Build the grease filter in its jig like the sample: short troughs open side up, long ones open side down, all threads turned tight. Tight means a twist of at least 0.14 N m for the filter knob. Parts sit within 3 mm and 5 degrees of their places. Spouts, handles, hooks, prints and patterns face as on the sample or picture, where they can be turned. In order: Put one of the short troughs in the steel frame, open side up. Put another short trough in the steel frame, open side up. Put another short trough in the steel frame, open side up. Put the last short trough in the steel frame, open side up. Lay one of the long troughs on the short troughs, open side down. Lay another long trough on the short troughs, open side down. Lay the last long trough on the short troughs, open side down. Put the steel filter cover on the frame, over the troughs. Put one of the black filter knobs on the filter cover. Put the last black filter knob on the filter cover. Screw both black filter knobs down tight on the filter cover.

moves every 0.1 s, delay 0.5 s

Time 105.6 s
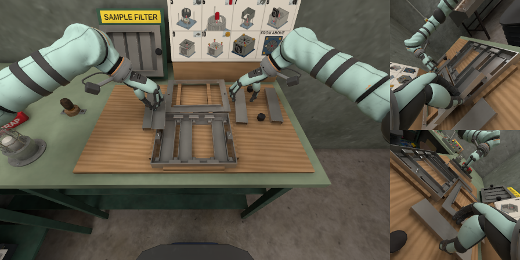C553 R542594356500600500401500510049t513509604i518570605m503570605e598552291 L470585334499600501400499493000t513463605i517454606m503454605e396554285 E500540

L515506491
L505509496
L500508498
L499504499
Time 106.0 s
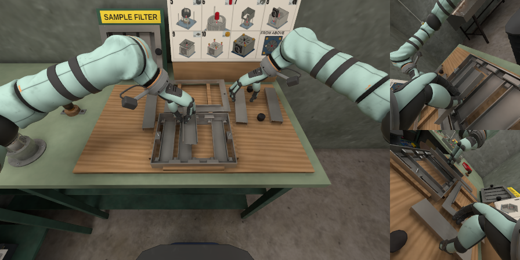C553 R542594356500600500401500510049t513509604i518570605m503570605e597552291 L493585322499600500400499498000t513463605i517454606m503454605e406554291 E500540

L499501499
hold
hold
hold
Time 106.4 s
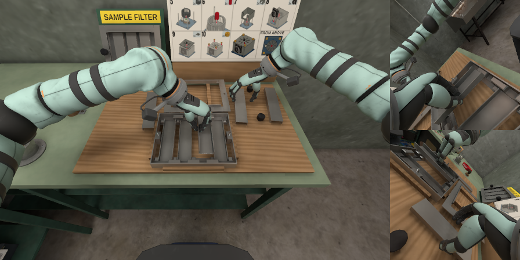C553 R542594356500600500401500510049t513509604i518570605m503570605e597552291 L502588318500600500400500499000t513463605i517454606m503454605e411556294 E500540

hold
L499499500
hold
L499498499
L499498499
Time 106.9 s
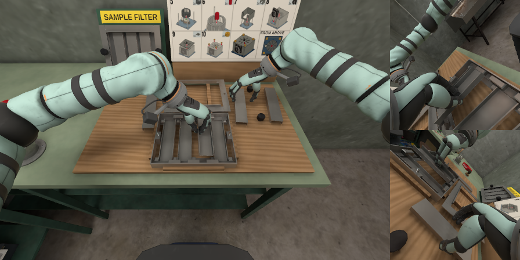C553 R542594356500600500401500510049t513509604i518570605m503570605e597552291 L502590318500600500400500499000t513463605i517454606m503454605e411557293 E500540

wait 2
R500499499 L498500498501501501500
R500501499 L497502498502502501500
R499504498 L498504499503502500500
R499507498 L498506499503501500500
R500507498500501500500 L498507498503501500500t501484493
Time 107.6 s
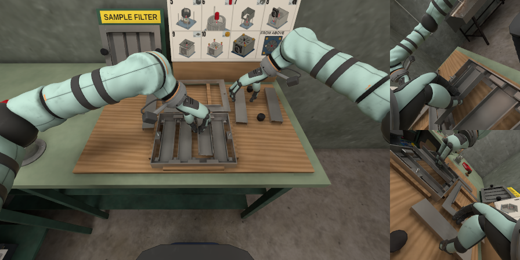C553 R542594356500600500401500510049t513509604i518570605m503570605e597552291 L501590318500600500400500499000t513463605i517454606m503454605e410557293 E500540

R501505498e499501501 L500507498503501500500
R501502498 L501507498502500500500
R500501498 L500506498
R501501498 L499504498
